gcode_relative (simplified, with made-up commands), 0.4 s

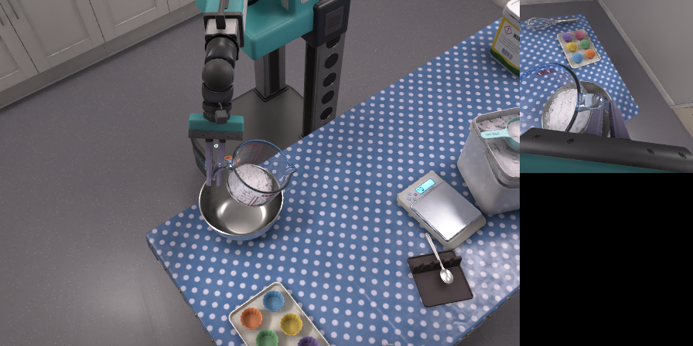R 497 545 221, 39 36 -85, 81 -58 13, 13. Camera 777 1215 1282, -30 -48 -82, -81 58 -4

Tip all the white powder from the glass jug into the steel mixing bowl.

G91 G1 X76.1 Y-55.9 Z20.9 A-4.9 B-7.7 C-0.7 S0.2
